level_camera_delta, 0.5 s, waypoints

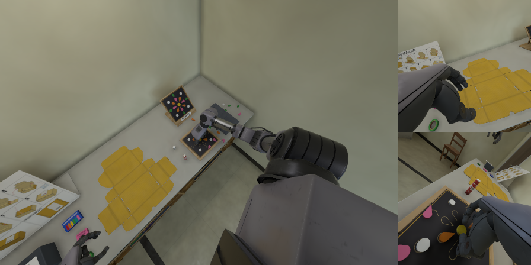R 2 863 352, 0 100 0, -73 0 -69, 13, tips 15 25 109, 22 61 110, 5 44 63, -12 42 56, -28 40 51. L -383 647 -166, 23 94 26, 76 -1 -64, 50, tips 15 -14 124, 23 -79 125, 5 -79 125, -11 -41 66, -27 -38 59. Base. Head -60 65. Camera 1660, 0 90 43, 100 0 0

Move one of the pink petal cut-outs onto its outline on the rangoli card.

R573480500500507500510t501495500i501510500m500499510r500497509l500497507 L500500500t500500500i500501500m500499500r500500499l500500500 B500500500
